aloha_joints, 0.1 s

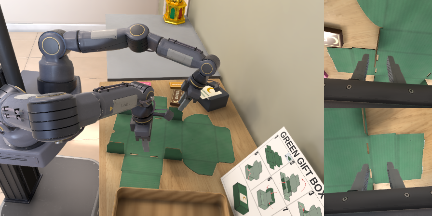R joints 27 49 54 106 -72 65 62, 479 -139 102, 15 0 -99, -1 -100 0, 34. L joints 2 80 48 30 -59 106 24, 602 109 94, -36 0 -93, -1 -100 0, 34. Torso joints 470. Base. Camera 507 -795 842, 1 76 -65, 99 6 9
[0.033, 1.399, 0.841, 0.532, -1.025, 1.854, 0.412, 0.31, 0.467, 0.863, 0.939, 1.852, -1.262, 1.127, 1.083, 0.31, 0.470, 0.000, 0.000, 0.000]

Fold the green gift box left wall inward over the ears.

[0.008, 1.424, 0.834, 0.465, -1.026, 1.886, 0.384, 0.31, 0.484, 0.741, 0.964, 2.144, -1.402, 1.011, 1.368, 0.31, 0.469, 0.000, 0.000, 0.000]
